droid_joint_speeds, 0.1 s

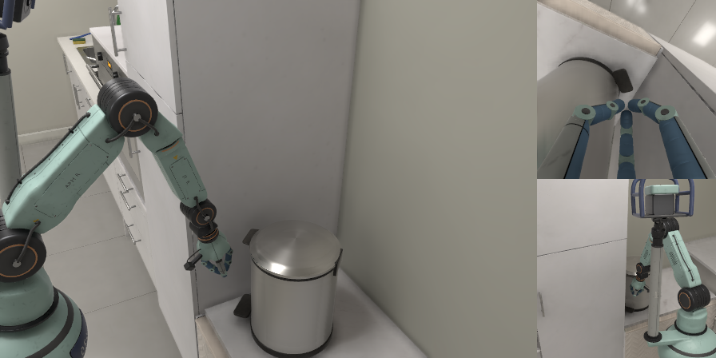R joints -22 35 119 -3 3 -75, 426 199 221, 23 14 -96, -18 98 10, 7, tips 0 -12 146, 10 6 146, -10 6 146. Torso joints 276. Camera 347 -890 1154, 16 85 -50, 98 -18 1

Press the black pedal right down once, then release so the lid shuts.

[-0.01, 0.62, -0.30, 0.42, -0.58, -0.38, 1.00, 0.000, 0.000, 0.000, 0.000, 0.000, 0.000, 0.000, 0.000, 0.000, 0.000]
